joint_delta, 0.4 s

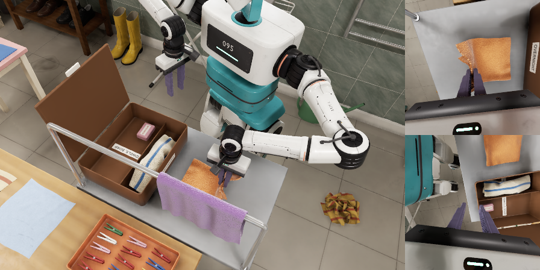R joints 131 33 -109 130 -61 74 -5, 297 -105 247, 1 0 -100, 100 3 1, 41. L joints 97 59 -108 122 -93 77 -98, 381 242 105, 1 -2 -100, 34 -94 2, 8. Torso joints 386. Base. Camera 829 547 1066, -44 -42 -79, -72 69 4

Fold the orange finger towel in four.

L511338508420542571574498 B500500500
